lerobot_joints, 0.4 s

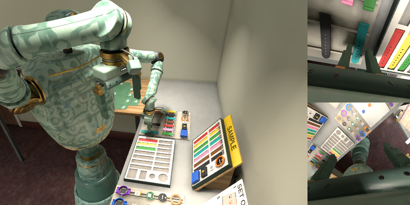R joints 142 22 -117 73 -89 122 -173, 463 -158 583, 3 0 -100, -10 -99 -1, 110. L joints 60 71 -113 128 62 -68 115, 224 311 49, 0 0 -100, 40 -92 0, 31. Torso joints 472. Base. Camera 790 -491 885, -46 70 -55, 83 55 -1
{"right_j1.pos": 141.8, "right_j2.pos": 22.2, "right_j3.pos": -117.1, "right_j4.pos": 73.0, "right_j5.pos": -89.1, "right_j6.pos": 121.8, "right_j7.pos": -172.7, "right_grip.pos": 100, "left_j1.pos": 60.1, "left_j2.pos": 71.3, "left_j3.pos": -113.0, "left_j4.pos": 127.6, "left_j5.pos": 61.9, "left_j6.pos": -68.3, "left_j7.pos": 114.9, "left_grip.pos": 28, "t1.pos": 472.5, "forward.pos": 0.0, "left.pos": 0.0, "turn_left.pos": 0.0}

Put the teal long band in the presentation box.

{"right_j1.pos": 142.0, "right_j2.pos": 22.1, "right_j3.pos": -117.2, "right_j4.pos": 72.7, "right_j5.pos": -89.1, "right_j6.pos": 122.0, "right_j7.pos": -173.0, "right_grip.pos": 100, "left_j1.pos": 61.7, "left_j2.pos": 70.3, "left_j3.pos": -115.8, "left_j4.pos": 126.7, "left_j5.pos": 60.7, "left_j6.pos": -66.8, "left_j7.pos": 115.7, "left_grip.pos": 28, "t1.pos": 471.2, "forward.pos": 0.0, "left.pos": 0.0, "turn_left.pos": 0.0}
